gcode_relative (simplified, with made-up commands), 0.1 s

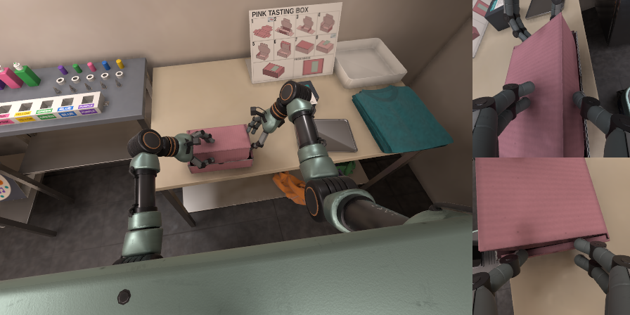R 560 -126 85, 1 49 -87, 99 -13 -7, 59, tips 0 -39 145, 12 37 147, -12 38 147. L 514 34 110, 28 -67 -68, -93 0 -37, 51, tips 0 36 145, 12 -29 146, -12 -35 147. Base. Camera 112 -8 747, 49 -6 -87, -13 -99 0

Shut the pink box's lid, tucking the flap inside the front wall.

T1 G91 G1 X-0.2 Y-0.1 Z2.6 A0.0 B0.0 C0.0 S68.5
T1 M100 (index) 0.0 1.4 0.0
T2 G91 G1 X-0.8 Y0.1 Z0.0 A0.1 B0.7 C0.0 S34.5
T2 M100 (thumb) 0.0 1.3 0.4
T2 M100 (middle) 0.0 -1.0 0.4
